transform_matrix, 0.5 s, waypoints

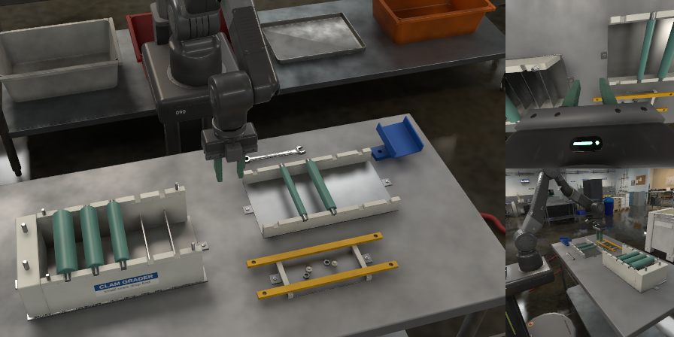R 562 -33 161, 0 0 -100, 1 100 0, 36. Base. Camera 1532 -278 1167, -68 21 -70, 28 96 2
matrix: -1.000 0.009 -0.004 0.562 0.009 1.000 -0.002 -0.033 0.004 -0.002 -1.000 0.161; gripper: 0.036
base: 0.000 0.000 0.000

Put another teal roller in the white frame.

matrix: -1.000 0.009 -0.004 0.534 0.009 1.000 0.004 0.156 0.004 0.004 -1.000 0.125
